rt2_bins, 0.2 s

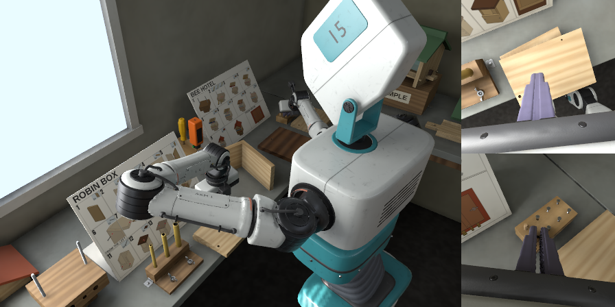R 706 -551 51, 58 -40 -71, -57 -82 0, 6. L 386 154 121, 12 -11 -99, -5 -99 10, 0. Base. Camera -256 675 985, 59 -53 -61, -67 -74 -1

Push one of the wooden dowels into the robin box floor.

0 128 128 142 128 128 128 255 128 128 128 128 128 128 254 128 128 128
